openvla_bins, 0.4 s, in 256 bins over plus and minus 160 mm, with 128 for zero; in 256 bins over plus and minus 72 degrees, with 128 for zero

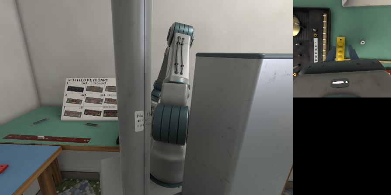R -5 121 952, -41 88 25, -8 -31 95, 40. Base. Camera 445, 1 -95 -30

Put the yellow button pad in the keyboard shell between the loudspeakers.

128 130 128 128 128 129 92 128 128 128
